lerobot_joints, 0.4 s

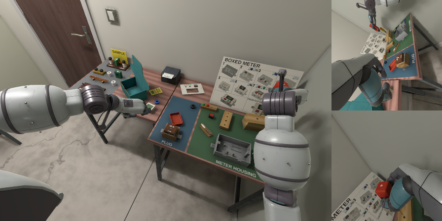R joints 21 14 -3 118 -25 -81 106, 715 -366 277, 84 6 -53, 6 -100 -1, 36, tips 21 29 153, 30 85 154, 6 86 154. L joints 49 75 -66 125 53 -30 -14, 542 256 151, 41 6 -91, -40 91 -12, 8, tips 24 -38 133, 26 -78 135, 9 -54 93. Torso joints 569. Camera 104 18 726, 64 15 -75, 22 -97 0
{"right_j1.pos": 21.5, "right_j2.pos": 14.2, "right_j3.pos": -3.2, "right_j4.pos": 117.5, "right_j5.pos": -25.3, "right_j6.pos": -80.8, "right_j7.pos": 106.2, "right_grip.pos": 30, "right_thumb_x.pos": 21.2, "right_thumb_y.pos": 28.9, "right_thumb_z.pos": 153.3, "right_index_x.pos": 29.8, "right_index_y.pos": 85.1, "right_index_z.pos": 154.3, "right_middle_x.pos": 6.1, "right_middle_y.pos": 85.7, "right_middle_z.pos": 153.9, "left_j1.pos": 48.8, "left_j2.pos": 74.6, "left_j3.pos": -66.3, "left_j4.pos": 124.9, "left_j5.pos": 53.3, "left_j6.pos": -30.3, "left_j7.pos": -14.1, "left_grip.pos": 6, "left_thumb_x.pos": 24.0, "left_thumb_y.pos": -38.3, "left_thumb_z.pos": 133.4, "left_index_x.pos": 26.4, "left_index_y.pos": -78.4, "left_index_z.pos": 135.0, "left_middle_x.pos": 8.9, "left_middle_y.pos": -54.5, "left_middle_z.pos": 93.0, "t1.pos": 568.5}

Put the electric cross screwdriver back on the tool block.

{"right_j1.pos": 20.2, "right_j2.pos": 14.2, "right_j3.pos": -3.3, "right_j4.pos": 116.3, "right_j5.pos": -25.9, "right_j6.pos": -78.5, "right_j7.pos": 107.6, "right_grip.pos": 17, "right_thumb_x.pos": 24.2, "right_thumb_y.pos": 55.0, "right_thumb_z.pos": 146.3, "right_index_x.pos": 29.5, "right_index_y.pos": 68.3, "right_index_z.pos": 149.4, "right_middle_x.pos": 6.4, "right_middle_y.pos": 76.7, "right_middle_z.pos": 150.9, "left_j1.pos": 48.7, "left_j2.pos": 74.6, "left_j3.pos": -66.4, "left_j4.pos": 124.8, "left_j5.pos": 53.4, "left_j6.pos": -30.2, "left_j7.pos": -14.2, "left_grip.pos": 6, "left_thumb_x.pos": 24.1, "left_thumb_y.pos": -37.7, "left_thumb_z.pos": 133.5, "left_index_x.pos": 26.4, "left_index_y.pos": -78.0, "left_index_z.pos": 134.9, "left_middle_x.pos": 8.9, "left_middle_y.pos": -54.5, "left_middle_z.pos": 93.1, "t1.pos": 569.2}
